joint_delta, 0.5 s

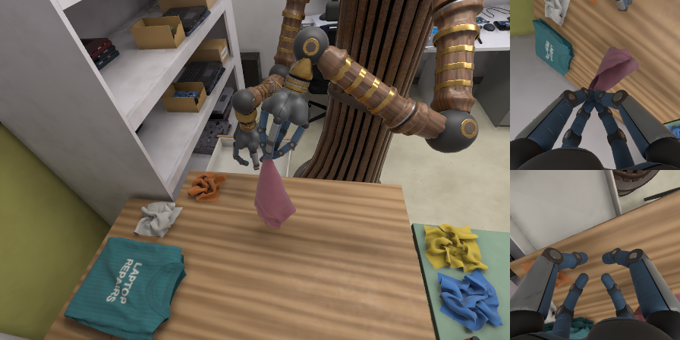R joints 13 15 -38 101 10 -113 -32, 585 -66 937, 0 0 -100, 50 87 0, 44, tips 0 -32 179, 32 0 179, 0 32 179, -32 0 179. L joints 47 47 -76 127 33 -106 76, 668 145 1186, 49 -4 -87, -81 -39 -43, 1, tips 0 9 180, 11 -1 180, 0 -12 180, -9 -1 179. Torso joints 544. Base. Camera 1010 542 1699, -38 -55 -74, -74 66 -11

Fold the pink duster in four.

R500500500501500499500501t500500500i500500500m500500500r500500500 L470456540499465466647499t500483490i474501483m500524485r523501485 B500500500
